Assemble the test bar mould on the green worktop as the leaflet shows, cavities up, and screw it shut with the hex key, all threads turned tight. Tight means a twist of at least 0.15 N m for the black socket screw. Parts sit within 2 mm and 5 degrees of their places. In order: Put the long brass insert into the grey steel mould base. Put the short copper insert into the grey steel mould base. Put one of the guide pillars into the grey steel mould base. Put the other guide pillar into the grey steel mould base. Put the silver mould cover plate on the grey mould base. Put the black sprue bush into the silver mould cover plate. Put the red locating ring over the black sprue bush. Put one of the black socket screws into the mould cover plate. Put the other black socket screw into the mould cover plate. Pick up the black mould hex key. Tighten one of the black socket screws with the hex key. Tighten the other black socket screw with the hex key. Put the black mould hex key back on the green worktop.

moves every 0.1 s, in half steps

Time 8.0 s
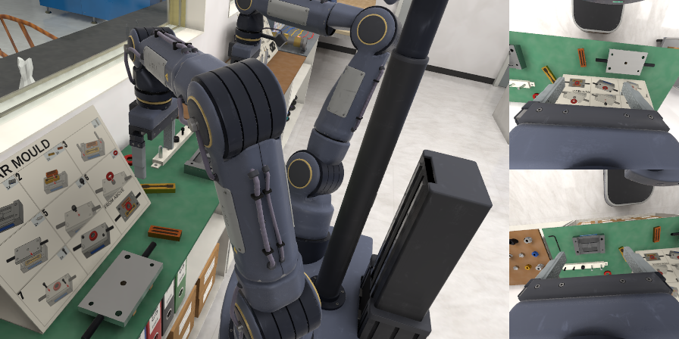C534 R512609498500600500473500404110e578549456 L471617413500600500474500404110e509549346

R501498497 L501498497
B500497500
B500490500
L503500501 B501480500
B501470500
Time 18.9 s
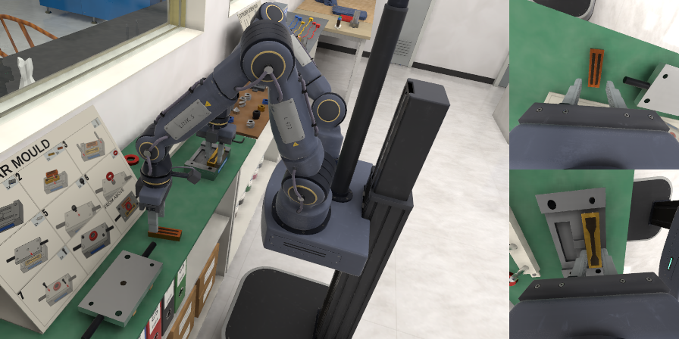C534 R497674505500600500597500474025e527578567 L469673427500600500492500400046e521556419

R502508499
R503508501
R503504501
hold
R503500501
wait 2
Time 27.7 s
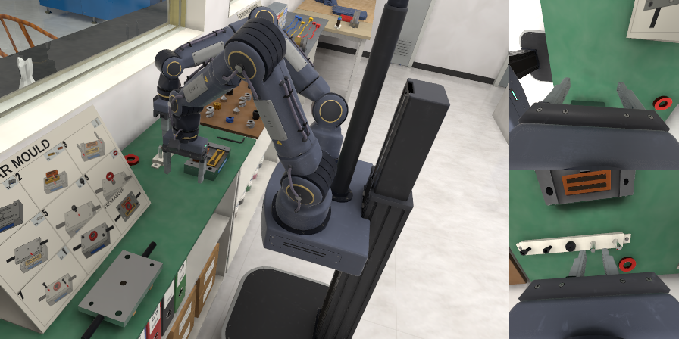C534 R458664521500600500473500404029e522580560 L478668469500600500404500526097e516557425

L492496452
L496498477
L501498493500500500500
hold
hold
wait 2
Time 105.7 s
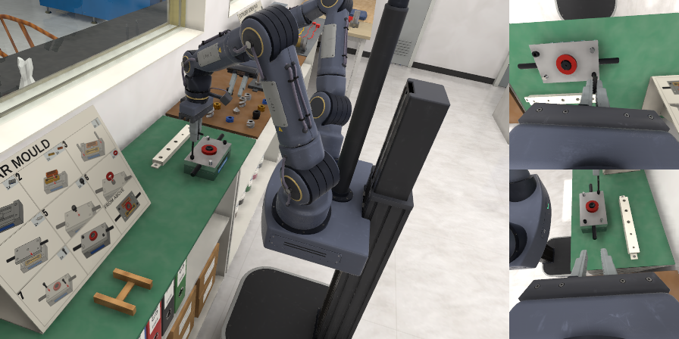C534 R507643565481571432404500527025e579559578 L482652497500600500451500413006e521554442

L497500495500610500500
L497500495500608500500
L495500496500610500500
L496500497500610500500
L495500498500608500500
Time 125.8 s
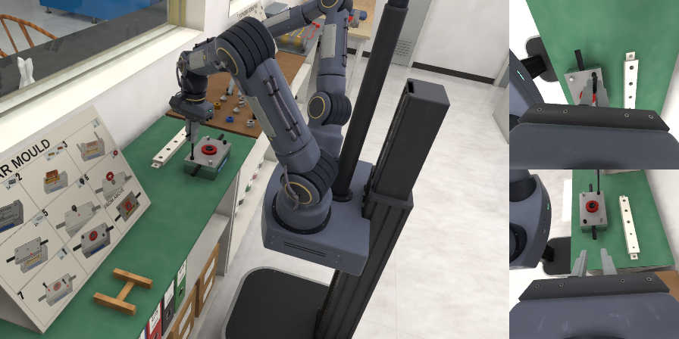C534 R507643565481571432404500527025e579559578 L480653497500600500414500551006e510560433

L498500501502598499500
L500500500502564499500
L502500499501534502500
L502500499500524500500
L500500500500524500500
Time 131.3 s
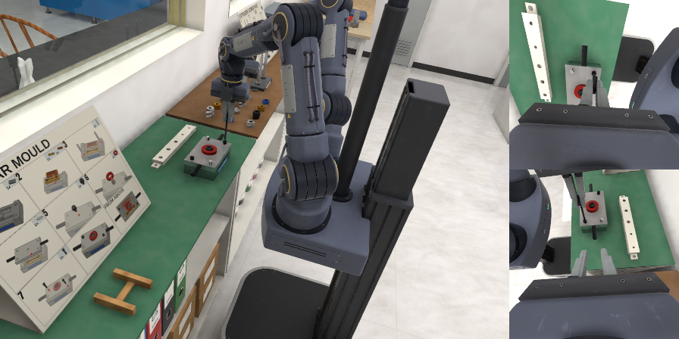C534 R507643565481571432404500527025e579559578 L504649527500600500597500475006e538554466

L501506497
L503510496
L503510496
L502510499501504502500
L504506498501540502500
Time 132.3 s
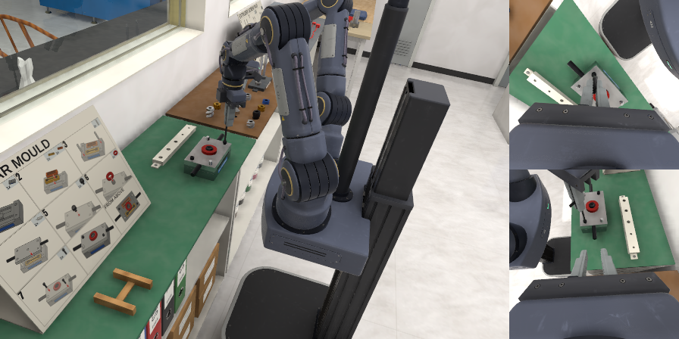C534 R507643565481571432404500527025e579559578 L505652526500600500538500407006e530555462

L502500492500610500500
L502500492500612500500
L500500491499612498500
L500500491499610498500
L498500492500608500500
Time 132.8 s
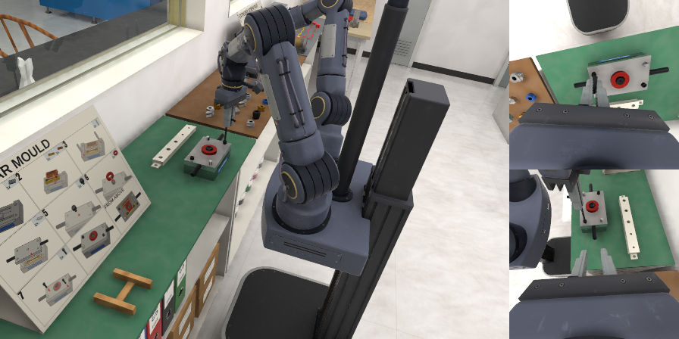C534 R507643565481571432404500527025e579559578 L505652525500600500439500421006e522557457

L498500492500610500500e462516485
L497500495500610500500
L495500496499610498500
L496500497498612501500
L496500497500608500500
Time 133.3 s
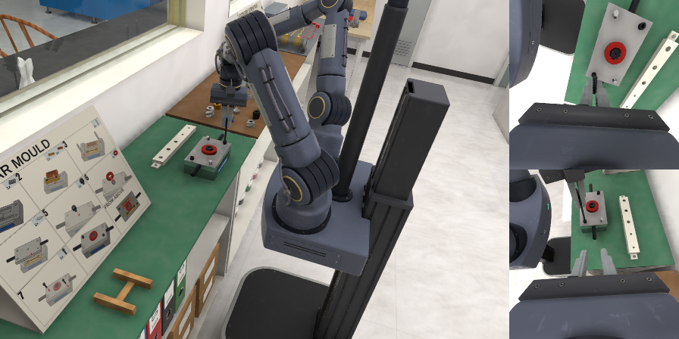C534 R507643565481571432404500527025e579559578 L503652524500600500401500513006e513561453

L497500499500608500500
L496500500500612500500
L496500502500612500500
L498500501500610500500
L499500503500610500500
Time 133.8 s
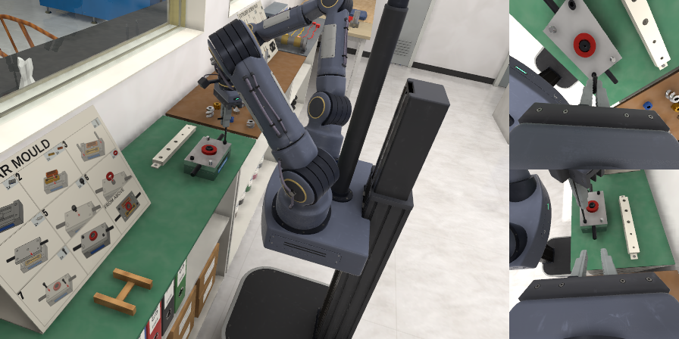C534 R507643565481571432404500527025e579559578 L502652525500600500461500592006e504566452

L501500502500610500500
L502500504500610500500
L504500503500604500500
L503500501500568500500
L502500499500526500500
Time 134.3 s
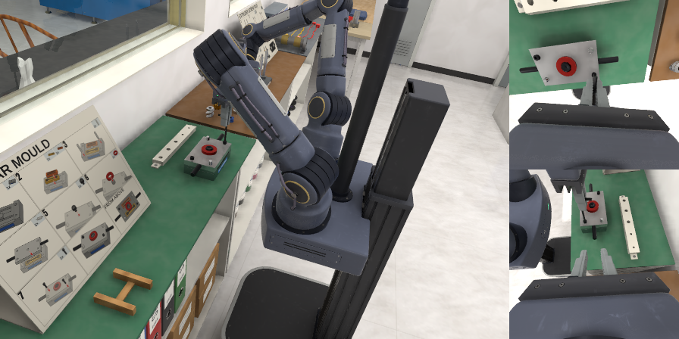C534 R507643565481571432404500527025e579559578 L502652527499600500548500588006e498572451

hold
hold
L501492497
L501484497500492500500e498500496
L502484495500452500500
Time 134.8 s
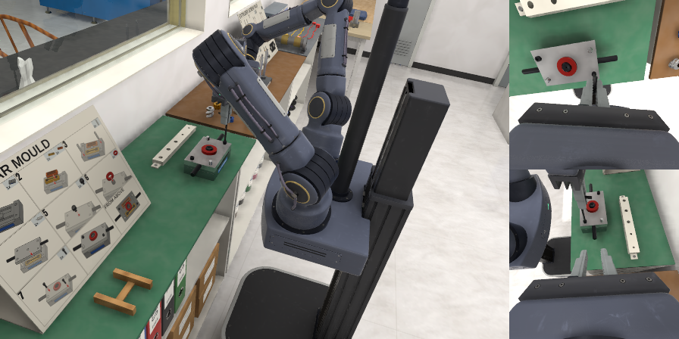C534 R507643565481571432404500527025e579559578 L502650527500600500544500590006e498572451

L500494491500408500500
L501498490500386500500
L502498492500382500500
L502498492500382500500
L505498493500384500500
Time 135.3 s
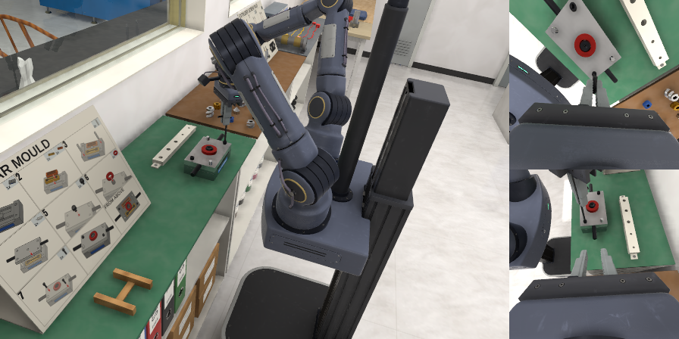C534 R507643565481571432404500527025e579559578 L502650525500600499443501582006e506565451

L506498494500386500500
L506496494500382500500
L507498496500382500500
L509498495500382500500
L508498498500386500500
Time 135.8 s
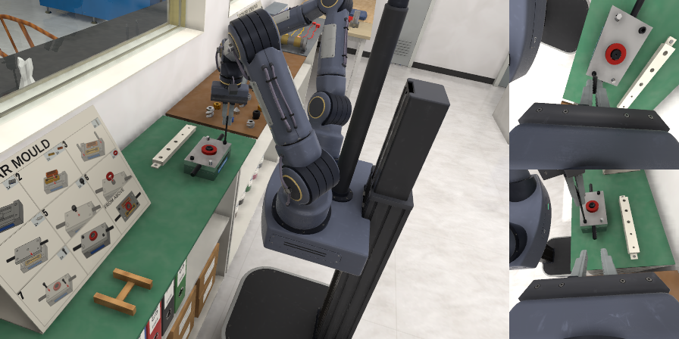C534 R507643565481571432404500527025e579559578 L504650524501600500401501487006e515559453

L508498498500384500500
L507498501500382500500
L505498502500384500500
L504496503500384500500
L505496504500384500500e525494516
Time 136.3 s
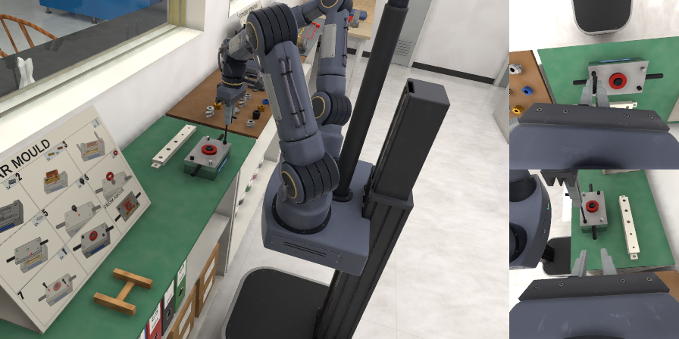C534 R507643565481571432404500527025e579559578 L505649525501600500467500405006e524556457

L503498505500382500500
L499500503500384500500
L499498503501382502500
L499498503501384502500
L497498504500382500500
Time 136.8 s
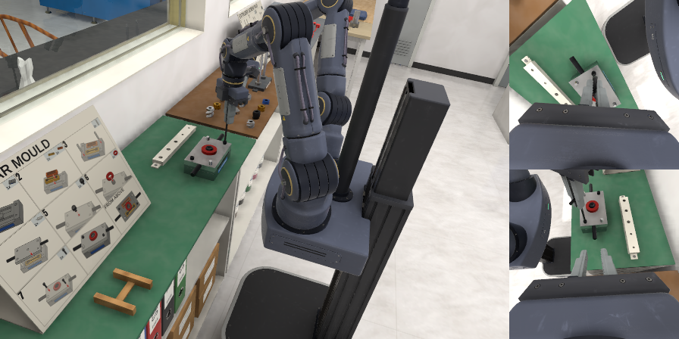C534 R507643565481571432404500527025e579559578 L505650527500600501569500428006e532554462

L496498502500382500500
L496498500500382500500
L495498498500394500500
L496498497501436502500
L501498497501476502500
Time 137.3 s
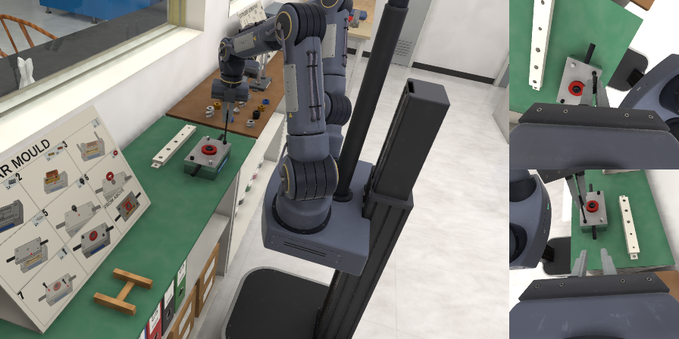C534 R507643565481571432404500527025e579559578 L503649527499600500600501505006e539554467

hold
hold
L501500497
L501504497
L501508497
L503510496499500498500
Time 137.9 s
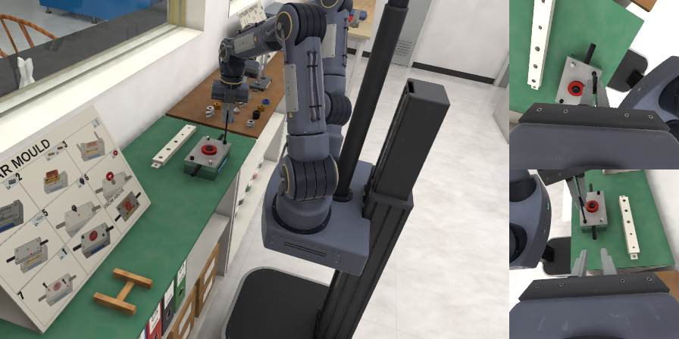C534 R507643565481571432404500527025e579559578 L503650527499600500600501506006e540554468

L502510499
L502508499499518498500
L505504497500564500500
L507500496500602500500
L508500493500614500500
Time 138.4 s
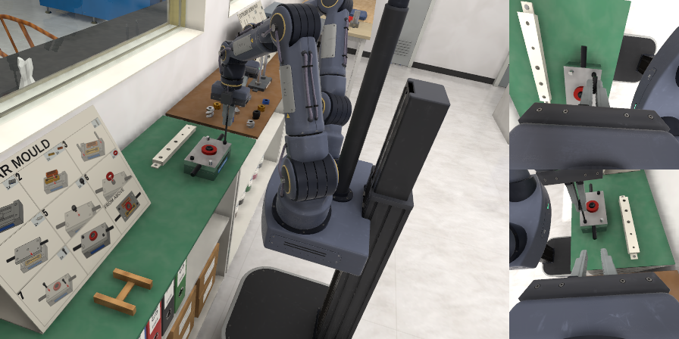C534 R507643565481571432404500527025e579559578 L504652527500600499593500464006e536555467

L507500492500616500500
L505500493500616500500
L504500491499616498500
L502500492499618498500
L501500490500618500500
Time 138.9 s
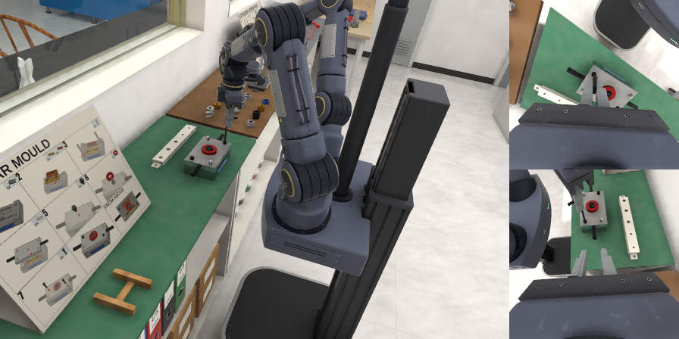C534 R507643565481571432404500527025e579559578 L505652526500600500510500400006e527556461

L501500490500616500500
L500500491500614500500
L498500492500618500500e458514482
L496500493500618500500
L496500493498614501500
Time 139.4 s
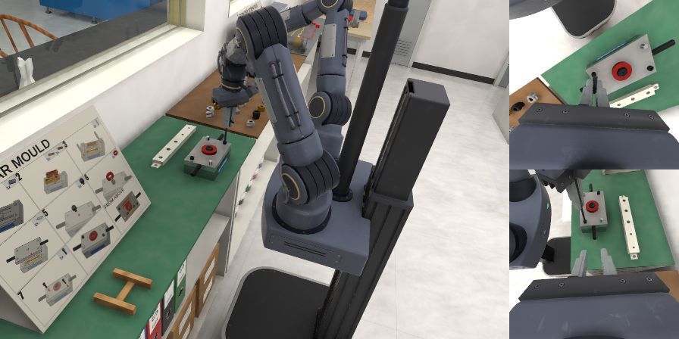C534 R507643565481571432404500527025e579559578 L504652525500600501416500446006e517558455

L495500496498618501500
L495500496498618501500
L495500498500618500500
L495500498500618500500
L496500500500618500500
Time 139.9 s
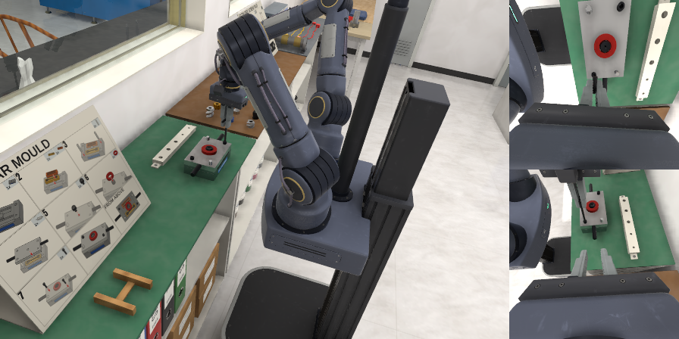C534 R507643565481571432404500527025e579559578 L503652525500600501414500551006e509563452

L496500502500616500500
L497500504500618500500
L499500503500616500500
L500500504500618500500
L502500504500618500500e465534499
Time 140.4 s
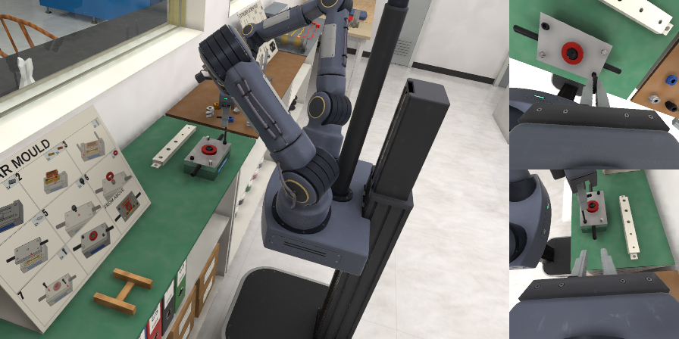C534 R507643565481571432404500527025e579559578 L502652526500600500496500600006e500570451

L504500503500598500500
L503500501502554499500
L502500499502516499500
hold
hold
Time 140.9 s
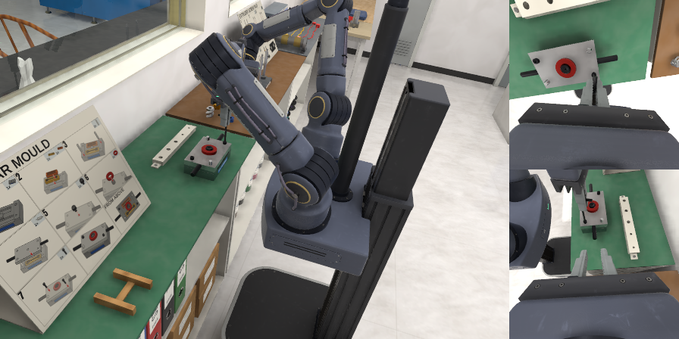C534 R507643565481571432404500527025e579559578 L502652527501600500551500586006e496574451

L501492497
L503486496500490500500
L502486495500450500500
L501494493501408502500
L500498491500388500500
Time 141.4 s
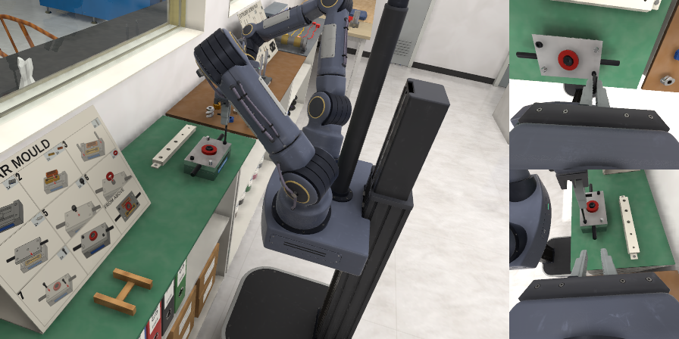C534 R507643565481571432404500527025e579559578 L502651526500600500516500599006e500570450

L502498492500384500500
L502496492500384500500
L505496493498384501500
L505498493500384500500
L506498494500384500500e528482505
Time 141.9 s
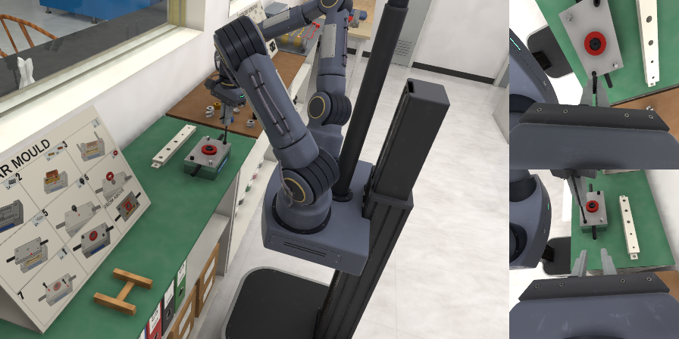C534 R507643565481571432404500527025e579559578 L502650525500600500419500559006e509563452

L509498495500386500500e526484506
L507498496500386500500
L508498498500382500500
L508498498500382500500
L507498501500384500500
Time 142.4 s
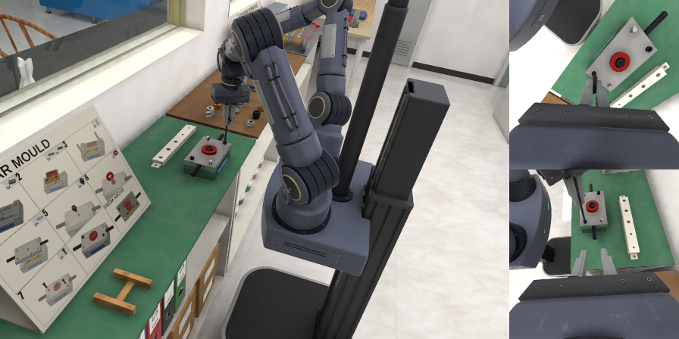C534 R507643565481571432404500527025e579559578 L504650524500600500410500456006e517558454

L505498502500382500500
L505498504500384500500
L503496505500382500500
L502498504501382502500
L502498504501384502500
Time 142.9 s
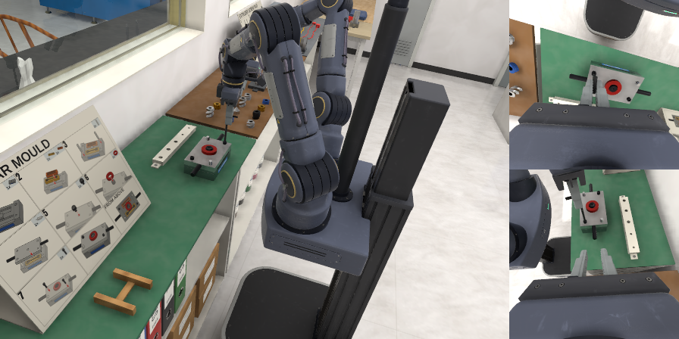C534 R507643565481571432404500527025e579559578 L505650526500600500489500401006e526555459

L501498502500386500500
L497498504500386500500
L496498502500382500500
L496498502500382500500
L496498500501384502500
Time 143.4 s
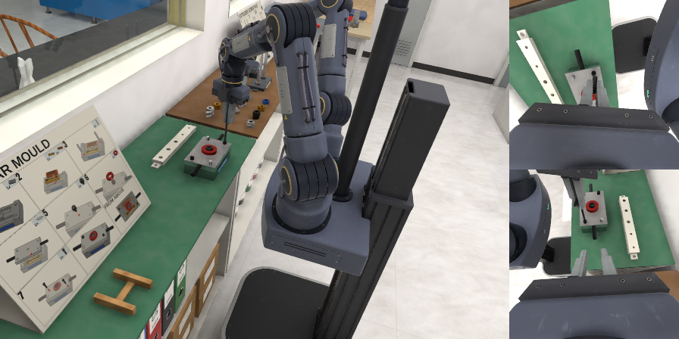C534 R507643565481571432404500527025e579559578 L504650527501600499590499455006e535555465

L496498500501394502500
L499498498500434500500
hold
hold
hold
L501500497
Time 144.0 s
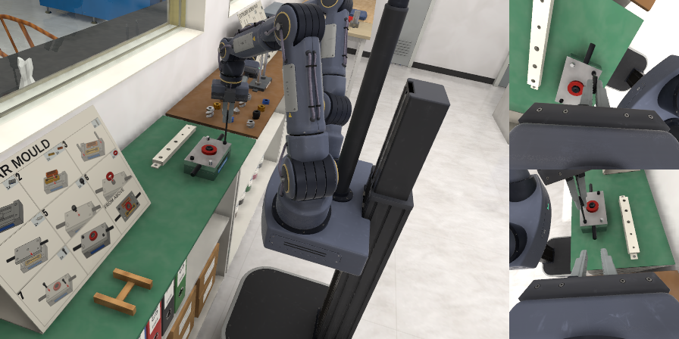C534 R507643565481571432404500527025e579559578 L503650528500600500600500505006e539555468

L501506497
L501510497
L501510497501498502500
L503508496501506502500
L505504497501548502500e478500489
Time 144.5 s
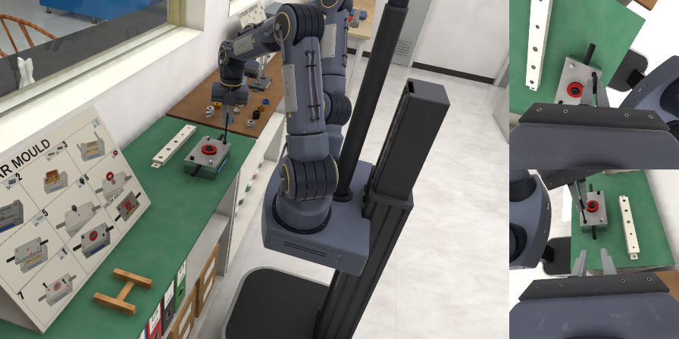C534 R507643565481571432404500527025e579559578 L503652527500600500600500504006e539555469

L507502496500594500500
L506500494499614498500
L506500494499614498500
L505500493500618500500
L504500491502616499500
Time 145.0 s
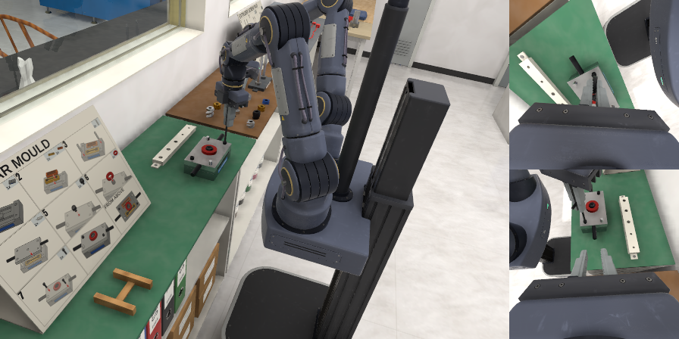C534 R507643565481571432404500527025e579559578 L505652527500600500566500425006e530555463

L504500491501618497500
L502500492499616498500
L502500492500616500500
L500500491500616500500
L500500491500616500500
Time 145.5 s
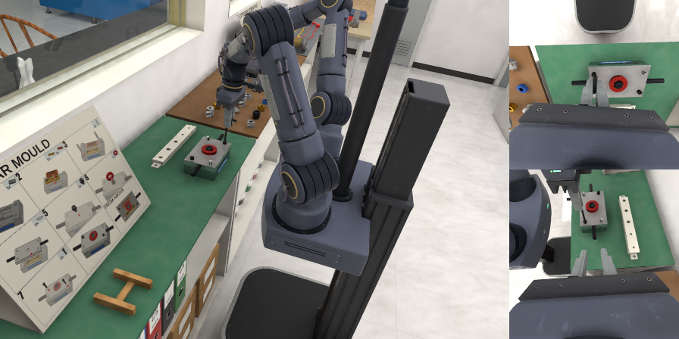C534 R507643565481571432404500527025e579559578 L505652525500600500462500407006e521557457

L498500492500616500500
L496500493500618500500
L494500494497618499500
L495500496498616501500
L495500496500616500500
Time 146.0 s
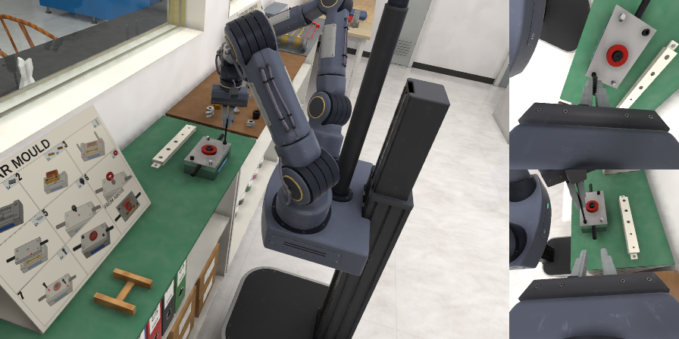C534 R507643565481571432404500527025e579559578 L503652524500600500400500503006e512561454

L495500498500616500500
L496500500498618501500e460528494
L496500502498618501500
L496500502500618500500
L499500503500620500500
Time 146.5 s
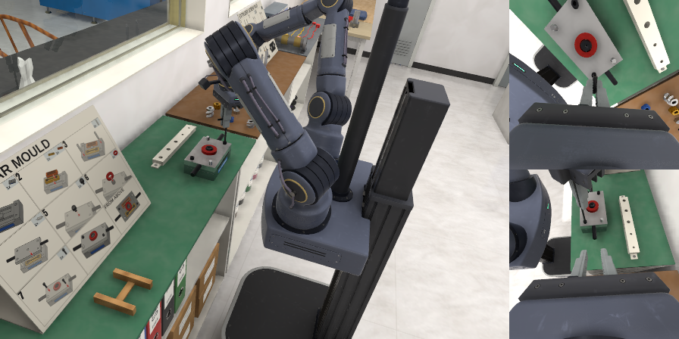C534 R507643565481571432404500527025e579559578 L502652525500600499458500591006e503568451

L499500503500616500500
L502500504500616500500
L504500503500608500500
L503500501500568500500
hold
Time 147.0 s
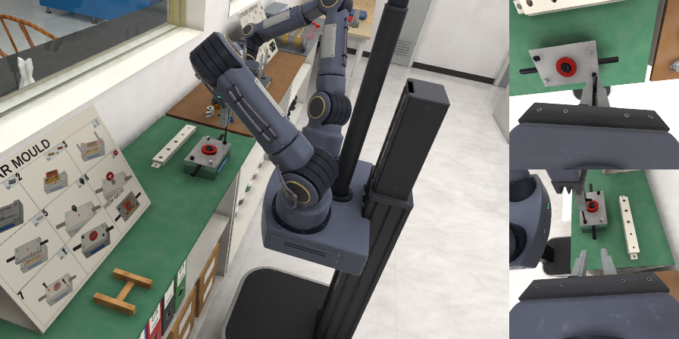C534 R507643565481571432404500527025e579559578 L502653527499600500549500587006e496574451

hold
L501500497500500500500
hold
hold
L503492496
L503486496500492500500
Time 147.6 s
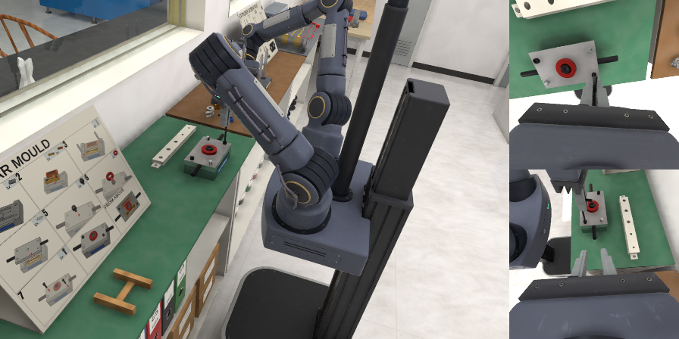C534 R507643565481571432404500527025e579559578 L502652527500600500550500587006e496574451

L502486495500452500500
L501492493500408500500
L501496493500388500500e523478501
L502498492500382500500
L504500491500384500500
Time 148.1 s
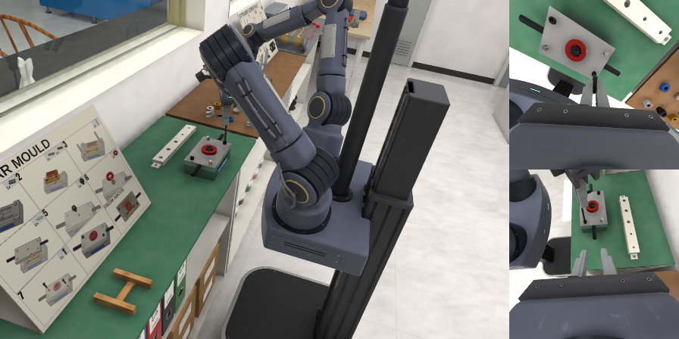C534 R507643565481571432404500527025e579559578 L502651525500600500474500596006e502568451

L505498493500382500500
L505496493500384500500
L506498494500384500500
L507498496500384500500
L509498495500382500500
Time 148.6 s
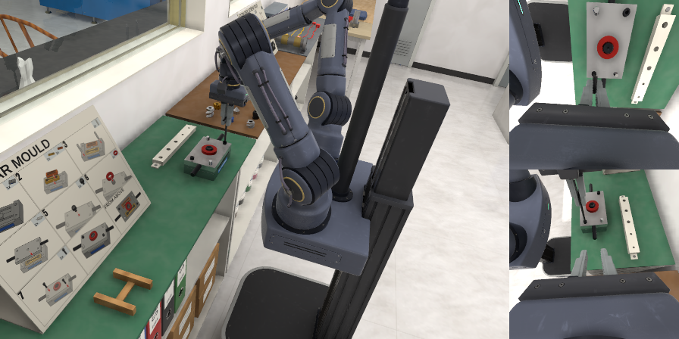C534 R507643565481571432404500527025e579559578 L503651524500600499402500520006e511562453

L508498498500382500500
L509498500500384500500
L507498501500382500500
L505498502500382500500
L504496503500384500500
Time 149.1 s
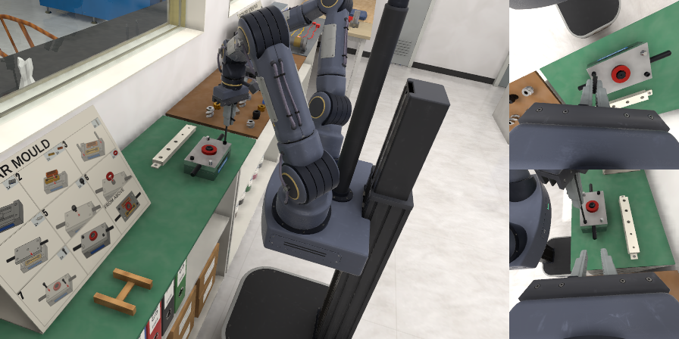C534 R507643565481571432404500527025e579559578 L505650525501600500438500421006e520557456

L505496504501384502500e526492513
L503498505501384502500
L502498504500382500500
L499498503500384500500
L497498504500382500500
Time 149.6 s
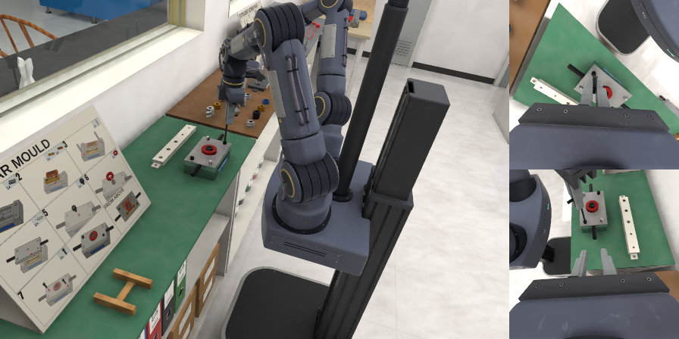C534 R507643565481571432404500527025e579559578 L505650527500600500543500410006e528555461

L496498502501386502500
L496498502501386502500
L496498500500382500500
L495498498500390500500
L496498497501434502500
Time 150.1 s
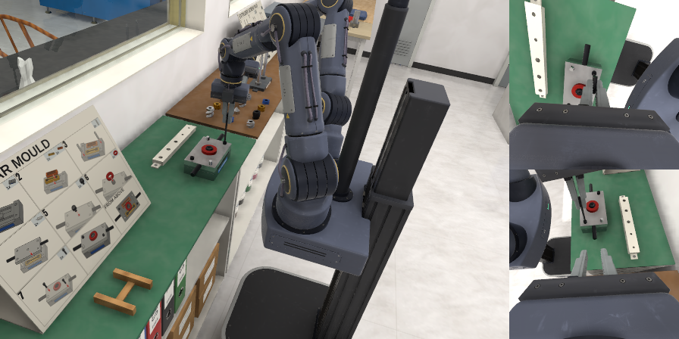C534 R507643565481571432404500527025e579559578 L504650527500600500599500486006e537554467

L501498497501478502500
L503500496500496500500
hold
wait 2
L502500499
L502504499
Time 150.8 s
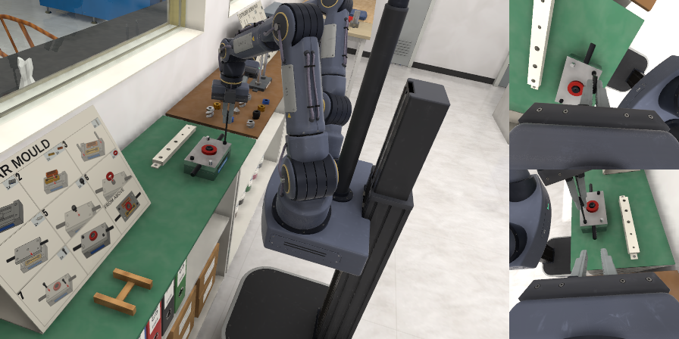C534 R507643565481571432404500527025e579559578 L503650527500600500600500506006e538554467

L501506497502500499500
L500504496504500500500
L500502496504500500500
L503504496
L503508496502508499500
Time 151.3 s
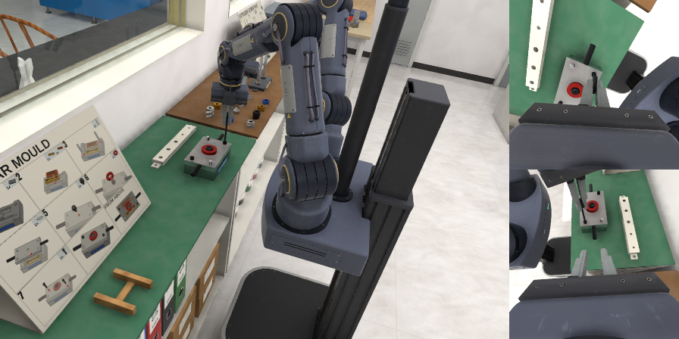C534 R507643565481571432404500527025e579559578 L503652527500600502600500506006e537554466

L504506498500546500500
L505502497500588500500
L507500496500610500500
L506500494502610499500
L505500493502610499500
